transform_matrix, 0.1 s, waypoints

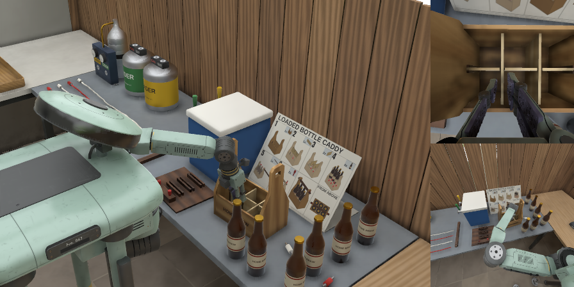R 714 130 97, 27 2 -96, 8 -100 0, 20. Base. Camera -289 -997 1261, 53 66 -53, 78 -62 0
matrix: 0.958 0.085 0.275 0.714 0.082 -0.996 0.021 0.130 0.276 0.003 -0.961 0.097; gripper: 0.020
base: 0.000 0.000 0.000

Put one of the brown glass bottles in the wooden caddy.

matrix: 0.957 0.085 0.276 0.710 0.082 -0.996 0.022 0.125 0.277 0.002 -0.961 0.146; gripper: 0.052
